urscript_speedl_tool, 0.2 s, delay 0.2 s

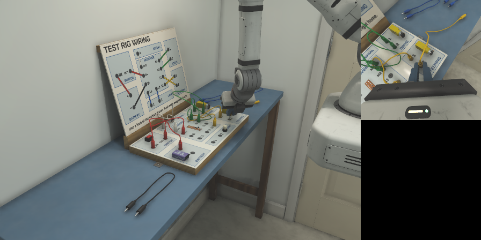R 192 464 1055, -9 78 62, 99 0 15, 10. Base. Camera 1346, 0 43 90, 100 0 0

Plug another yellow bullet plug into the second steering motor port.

speedl(in_tool([-0.009, 0.000, 0.014, 0.00, 0.00, 0.00]), a=5)
rq_move(255)
set_base([0.000, 0.000, 0.00])
